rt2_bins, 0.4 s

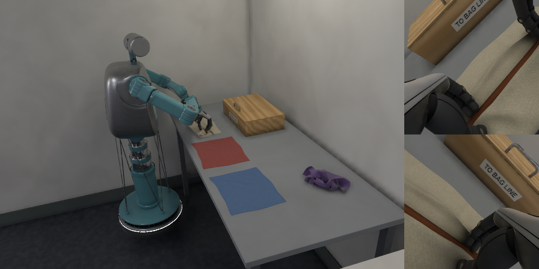R 439 -87 22, -19 0 -98, 98 1 -19, 25, tips 15 27 124, 21 67 126, 4 67 126. L 412 102 22, -21 0 -98, -98 -2 21, 25, tips 15 -27 124, 21 -67 125, 4 -67 126. Base. Camera -16 -2028 963, 20 87 -44, 96 -26 -8

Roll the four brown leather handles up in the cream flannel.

0 128 128 128 128 128 128 190 128 128 129 128 128 128 128 128 128 128 128 128 128 128 128 194 128 128 128 128 128 128 128 128 128 128 128 128
